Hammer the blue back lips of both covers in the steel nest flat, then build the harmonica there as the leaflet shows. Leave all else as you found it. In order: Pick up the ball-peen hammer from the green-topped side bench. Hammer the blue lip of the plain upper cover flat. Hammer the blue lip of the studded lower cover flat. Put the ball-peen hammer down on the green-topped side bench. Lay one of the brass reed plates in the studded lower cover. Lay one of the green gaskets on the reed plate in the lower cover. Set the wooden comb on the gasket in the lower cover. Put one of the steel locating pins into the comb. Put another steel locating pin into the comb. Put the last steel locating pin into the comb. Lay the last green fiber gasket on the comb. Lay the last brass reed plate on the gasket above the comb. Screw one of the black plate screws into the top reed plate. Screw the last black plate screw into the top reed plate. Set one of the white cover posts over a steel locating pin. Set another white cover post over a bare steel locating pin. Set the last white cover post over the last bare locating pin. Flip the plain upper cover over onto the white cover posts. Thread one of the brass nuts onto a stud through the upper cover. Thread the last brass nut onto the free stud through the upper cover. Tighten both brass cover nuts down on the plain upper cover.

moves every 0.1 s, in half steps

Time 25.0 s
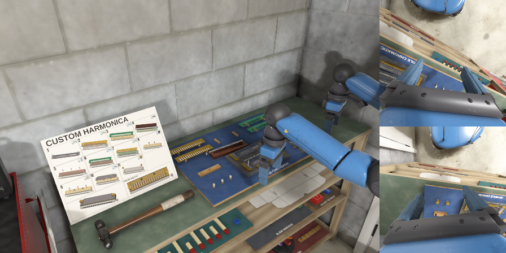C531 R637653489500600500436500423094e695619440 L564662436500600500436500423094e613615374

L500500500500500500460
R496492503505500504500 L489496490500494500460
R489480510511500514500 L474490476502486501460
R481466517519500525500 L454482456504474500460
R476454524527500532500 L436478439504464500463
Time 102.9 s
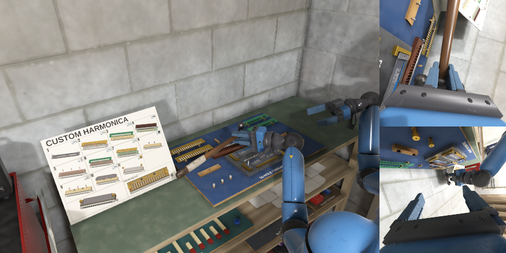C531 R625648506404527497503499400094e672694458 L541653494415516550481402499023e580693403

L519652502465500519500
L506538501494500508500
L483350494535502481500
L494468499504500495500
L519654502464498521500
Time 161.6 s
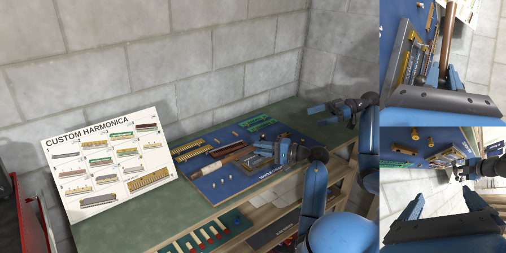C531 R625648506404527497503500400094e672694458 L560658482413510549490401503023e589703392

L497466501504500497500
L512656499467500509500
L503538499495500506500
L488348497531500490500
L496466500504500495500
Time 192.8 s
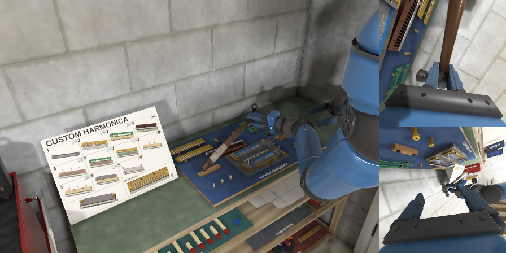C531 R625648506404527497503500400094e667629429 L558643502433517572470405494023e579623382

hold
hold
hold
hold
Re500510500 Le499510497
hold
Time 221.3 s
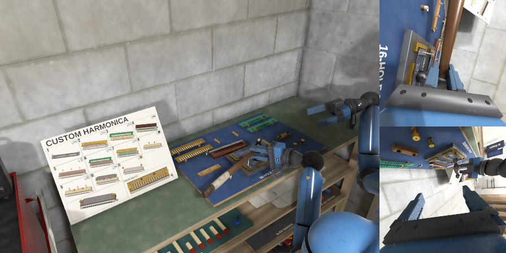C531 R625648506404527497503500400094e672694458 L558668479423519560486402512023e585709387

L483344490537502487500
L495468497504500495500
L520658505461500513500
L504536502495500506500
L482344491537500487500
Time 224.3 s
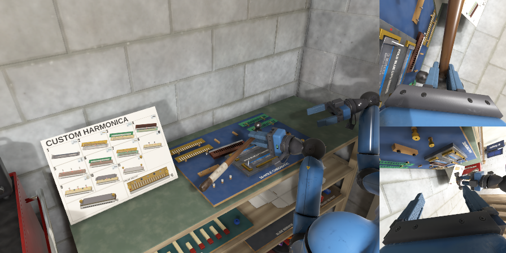C531 R625648506404527497503499400094e672694458 L555645478424514564477403495023e586703393

L493432492
hold
hold
hold
hold
L500498500502500501500
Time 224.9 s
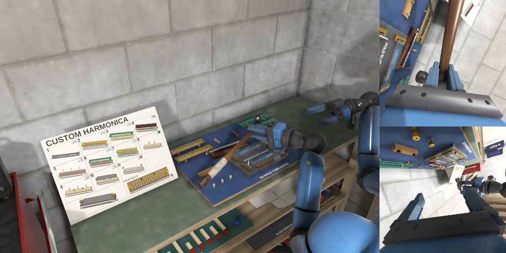C531 R625648506404527497503500400094e672694458 L555642478425513564477403493023e586700396

L501520503496500503500
L516636508467498513500
L527716508449500520500
L506542501491500505500
L482344491537500487500
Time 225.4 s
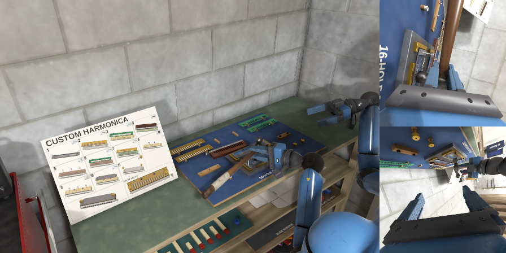C531 R625648506404527497503500400094e672694458 L557664479423518561484402509023e585708388

L494468499505500498500
L520656505462500515500
L504536500493500506500
L482344491535502486500
L494466499506500496500
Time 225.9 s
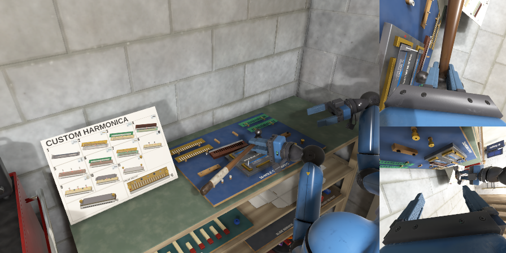C531 R625648506404527497503500400094e672694458 L555652479424515563480402500023e585704392

L520656505463500513500
L504536500493500506500
L484344492535500486500
L496466498506500496500
L520658505462500515500
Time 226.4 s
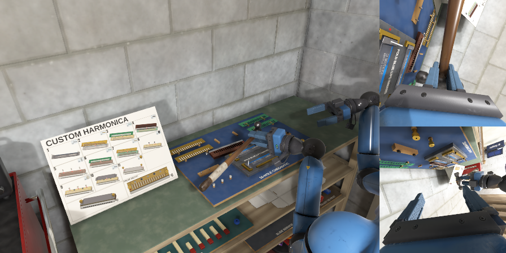C531 R625648506404527497503500400094e672694458 L555650479424515563479402498023e585705391

L504538500493500506500
L482344491537500487500
L494466499506500496500
L520658505460500514500
L504538500492500507500
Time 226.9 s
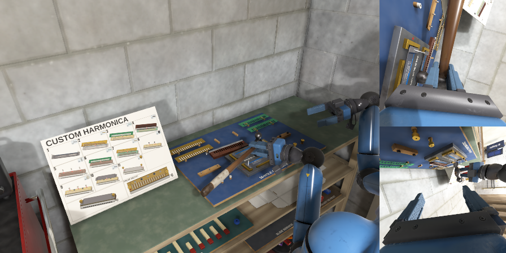C531 R625648506404527497503500400094e672694458 L557663479423519561482402509023e585709387

L482342491537500487500
L494466499506500496500
L520658505461500513500
L504538500493500506500
L482344491537500487500
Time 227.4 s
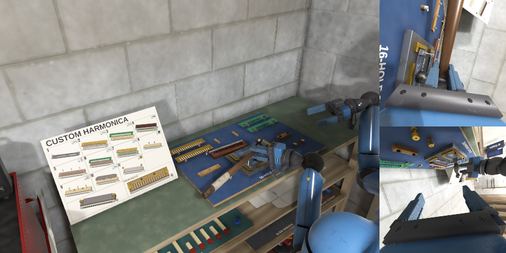C531 R625648506404527497503500400094e672694458 L557665479423518561484402509023e585708388

L495466497506500496500
L520656505462500515500
L504538500493500506500
L482344491537500487500
L496466498506500496500
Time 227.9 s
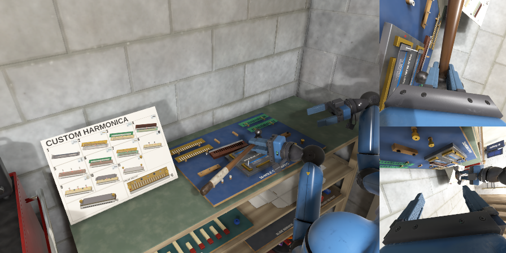C531 R625648506404527497503500400094e672694458 L555652479424515563480402499023e585704392

L520658505460500514500
L504538500493500506500
L480320491543500485500
L477322492540500486500
L493432492516500494500
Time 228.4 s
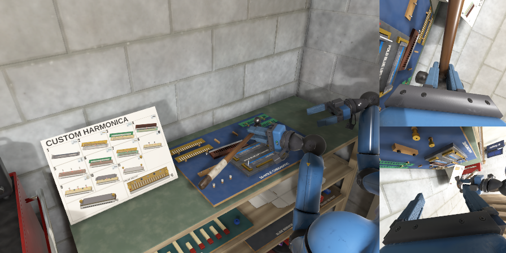C531 R625648506404527497503500400094e672694458 L555643478424513564477403493023e586700396

L499492497
hold
hold
L501498498501500503500
hold
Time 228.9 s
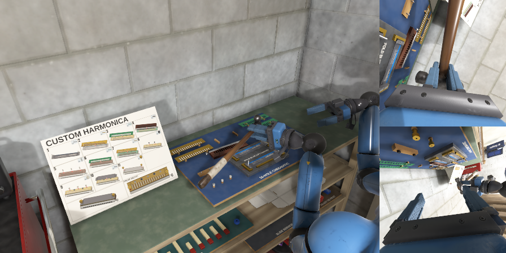C531 R625648506404527497503500400094e672694458 L554642478424512564477403491023e586700396

hold
L500498500501500503500
L504522502497500505500
L517638506469500514500
L528716507449500520500
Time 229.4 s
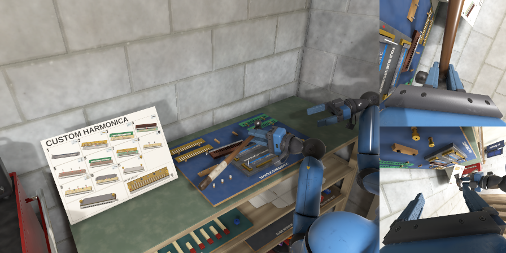C531 R625648506404527497503500400094e672694458 L555648479424512563481402494023e585706391

L504540500491500505500
L481344493537500487500
L496468498504500497500
L521658503460500514500
L504536500495500506500
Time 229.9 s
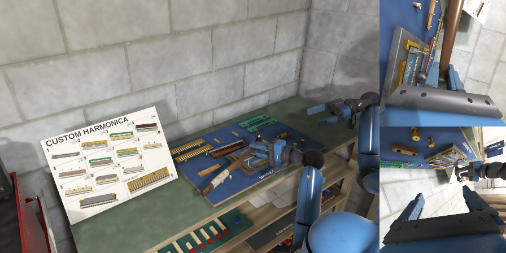C531 R625648506404527497503500400094e672694458 L558668479422517561488401511023e585710386

L481344493538500485500
L494466499506500496500
L521656503462500515500
L504536500493500506500
L481344493535500486500
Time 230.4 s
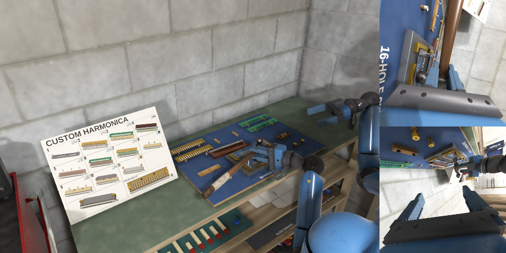C531 R625648506404527497503500400094e672694458 L557665479423515562486401507023e585709386

L494466499504500495500
L521658503463500513500
L504538500495500506500
L481344493535500486500
L494466499504500495500
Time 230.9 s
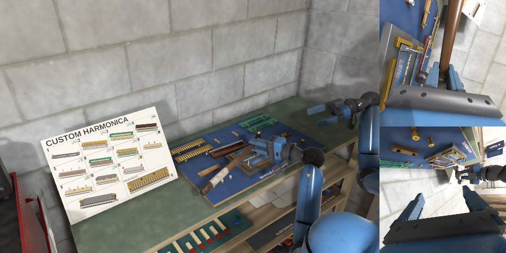C531 R625648506404527497503500400094e672694458 L556653479423513563482402498023e585705391

L521658503462500515500
L506538501495500506500
L481344493535500486500
L494466499504500495500
L521658503462500515500
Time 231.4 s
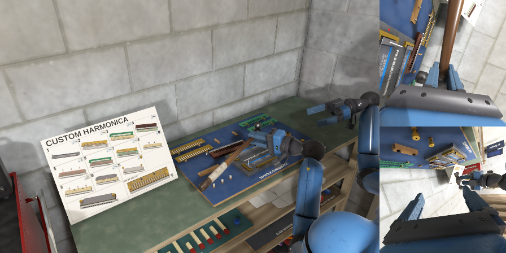C531 R625648506404527497503500400094e672694458 L556656479423516562482402502023e585706391

L504538500495500506500
L482344491537500487500
L495466497504500495500
L522658504460500514500
L506538501493500506500
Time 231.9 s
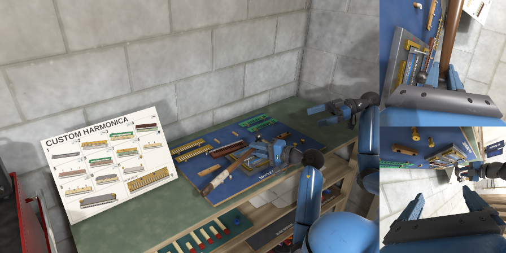C531 R625648506404527497503500400094e672694458 L557663479423517561484402508023e585710386

L481344493537500487500
L494466499506500496500
L521658503460500514500
L504538500493500506500
L477322492543502483500
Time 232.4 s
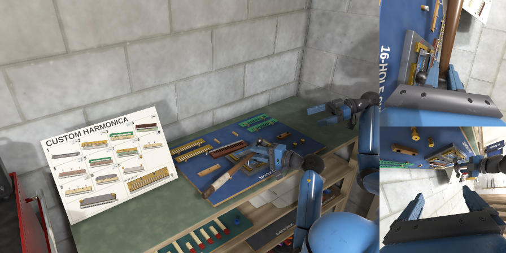C531 R625648506404527497503500400094e672694458 L557665479423516561486401507023e585709387

L475322493541500484500
L492434494
L501492498
hold
hold
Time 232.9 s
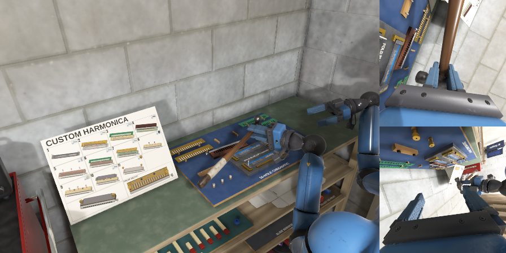C531 R625648506404527497503500400094e672694458 L554643478424510564479403490023e586701395

L501498498498500499500
L503520499492500498500
L517636506466500511500
L527716508449500520500
L504540500491500505500
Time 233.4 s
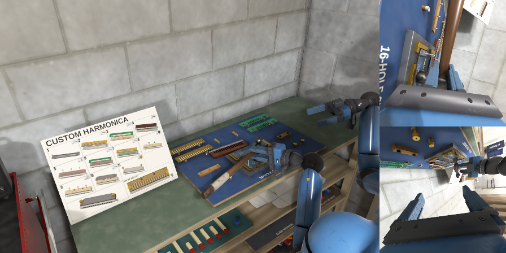C531 R625648506404527497503500400094e672694458 L557668479422517560486402511023e585710386

L484344492535502486500
L496468498504500495500
L520656505462500515500
L504536502493500506500
L482344491536500484500
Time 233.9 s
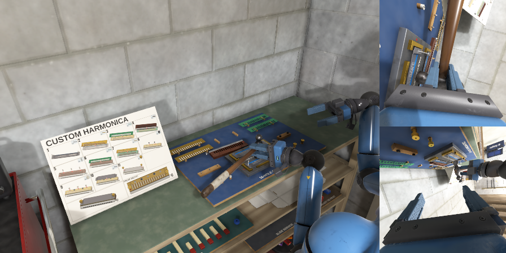C531 R625648506404527497503500400094e672694458 L556659479423517562482402504023e585708387

L494468499506500496500
L520658505462500515500
L504538500492500507500
L480320491541502484500
L477324492541500484500
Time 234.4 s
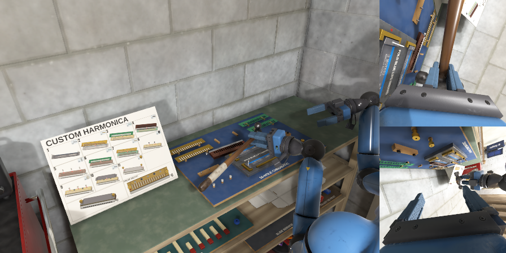C531 R625648506404527497503499400094e672694458 L555645479424513564478403494023e585703393

L492432494
L499490497
hold
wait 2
R501496498 L501496498
R501490498 L501490498
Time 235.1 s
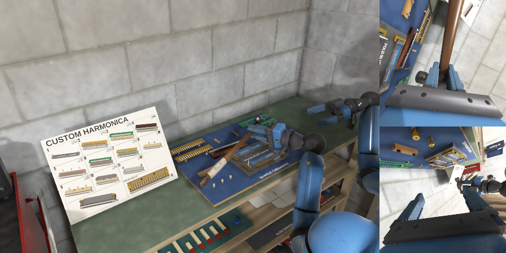C531 R625648506404527497503500400094e672694458 L554642478424512564477403492023e586700396

R501482498e500486500 L501480498e501486503
R501476498e500478500 L501474498e500476500
R501470498e499472497 L501470498e499472497
R499466497e499466497 L501466498e499466497
R498460499e498460499 L501458498e498460499
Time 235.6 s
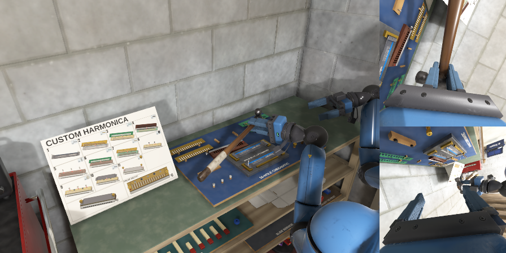C531 R625641506404527497503500400094e672687458 L554635478424512564477403492023e586693396

R500454500e499458502 L499452497e499456502
R501448498e502454505 L499446497e502454505
R501452498e501456503 L501450498502500501500e500456504
R501458498e500460500 L501456498e500458500
R501456498e500458500 L501454498e500458500
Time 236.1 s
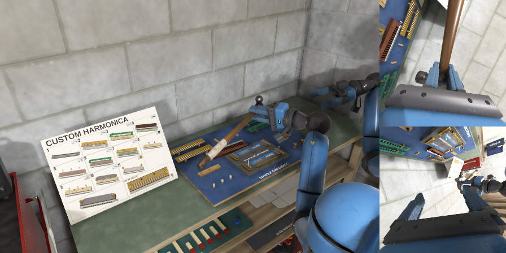C531 R625627506404527497503499400094e673675459 L554621478424512564477403491023e586681397

R501456498e500460500 L501454498e499458502
R501458498e500460500 L501456498e499458502
R501458498e500460500 L500458500e500458500
R501460498e499462497 L500460500e500460500
R501460498e500462500 L501458498e500460500
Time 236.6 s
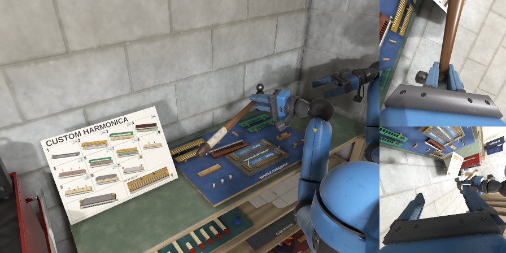C531 R625616506404527497503500400094e673663459 L554610478424512564477403491023e586670397

R501460498e500462500 L501458498e500460500
R501460498e498462499 L501458498e500460500
R499462497e499462497 L501460498e500460500
R498458499e500460500 L501456498e500458500
R500458500e500458500 L499456497e500458500
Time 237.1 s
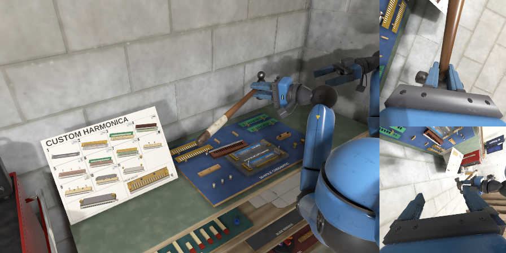C531 R625604506404527497503500400094e673652459 L554599478424512564477403491023e586658397

R501456498e500458500 L499454497e500458500
R501458498e500460500 L501456498e500458500
R501458498e500460500 L501456498e500458500
R501458498e500460500 L501456498e502458501
R501458498e500460500 L501456498e502458501
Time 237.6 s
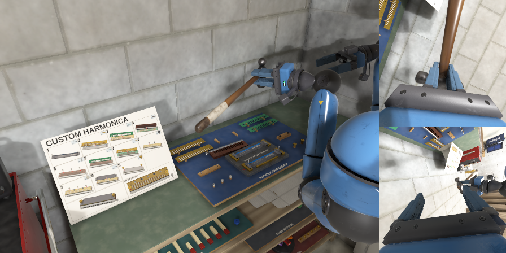C531 R625593506404527497503500400094e673641459 L554587478424512564477403491023e586647397

R501458498e500460500 L501458498e500460500
R501460498e500462500 L501458498e500460500
R501462498e501462498 L501460498e500462500
R501458498e500460500 L501456498e500460500
R499458497e500460500 L501458498e500460500
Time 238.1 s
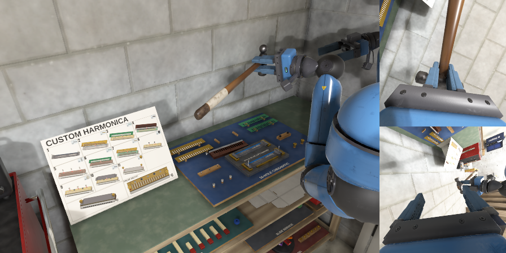C531 R625582506404527497503500400094e673630459 L554576479424512564477403491023e586636397

R499458497e500460500 L501456498e500460500
R501458498e500460500 L499456497e500458500
R501458498e500460500 L499456497e500458500
R501460498e500460500 L501458498e500460500
R501460498e500462500 L502458496e500460500
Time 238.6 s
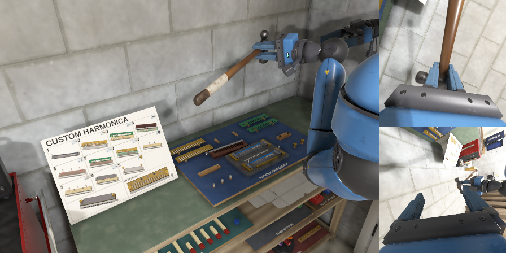C531 R625571506404527497503500400094e673618459 L554565478424512564477403491023e586625397

R501460498e500462500 L502458496e500460500
R501460498e500462500 L501458498e500460500
R501460498e500462500 L501458498e500460500
R501458498e500460500 L501456498e499460502
R501458498e500460500 L501456498e500460500
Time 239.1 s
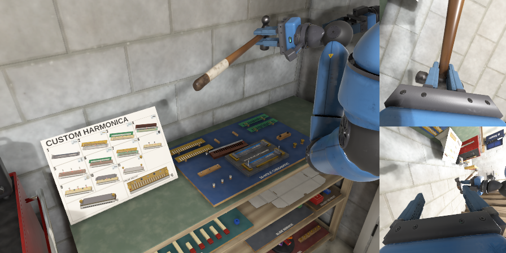C531 R625561506404527497503500400094e673607459 L554555478424512564477403491023e586614397

R499460497e500460500 L501458498e500460500
R499460497e498462499 L501460498e500460500
R501464498e499464497 L501462498e499462497
R501470498e500466496 L499468497e498466495
R501476498e500474496 L499474497e498474495
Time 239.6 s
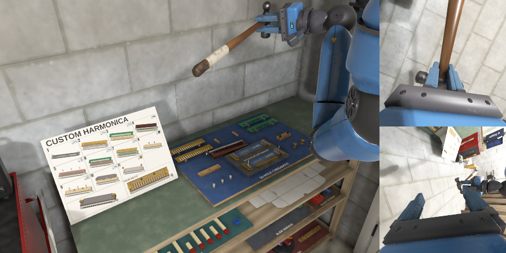C531 R625551506404527497503500400094e672597458 L554545478424512564477403491023e586603396

R501482498e501482498 L501480498e499482497
R501488498 L501486498
hold
R500496500
hold
